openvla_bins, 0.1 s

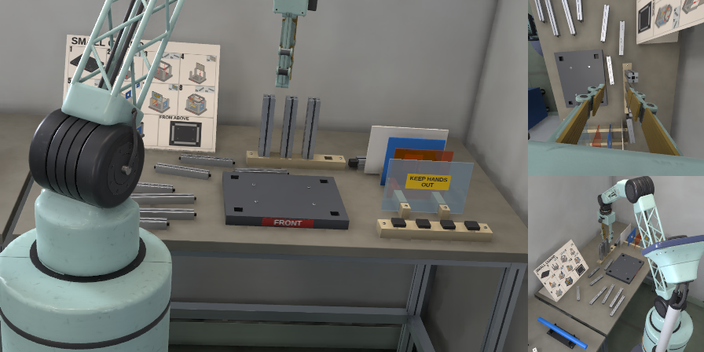R 51 -257 1930, -9 90 42, 11 -41 90, 58. Base. Camera 888, 9 -89 -44

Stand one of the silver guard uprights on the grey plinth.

122 125 140 129 117 124 80 128 128 128
